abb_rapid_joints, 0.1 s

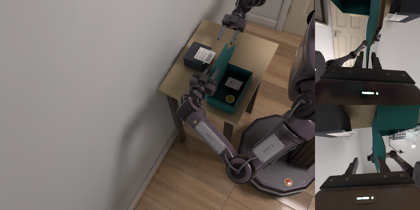R joints 75 79 -119 99 11 55 58, 439 -221 1005, 20 96 -17, -98 21 0, 56. L joints 41 43 -47 95 -60 38 31, 443 4 1075, -21 -96 -18, 98 -21 0, 24. Torso joints 805. Base. Camera 271 695 2184, 28 -37 -88, -93 -33 -16
T_ROB_R: MoveAbsJ [75.5,79.1,-119.5,99.1,10.6,55.4,57.5], vmax, fine, tool0;
T_ROB_R: g_MoveTo 56.4;
T_ROB_L: MoveAbsJ [40.9,42.7,-47.2,95.1,-60.1,38.4,31.5], vmax, fine, tool0;
T_ROB_L: g_MoveTo 23.5;
Set_torso [805.4];
Set_base [0.0,0.0,0.0];

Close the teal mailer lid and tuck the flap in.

T_ROB_L: MoveAbsJ [41.0,42.7,-47.3,95.0,-60.1,38.4,31.4], vmax, fine, tool0;
T_ROB_L: g_MoveTo 0.0;
Set_base [-0.1,0.0,0.0];
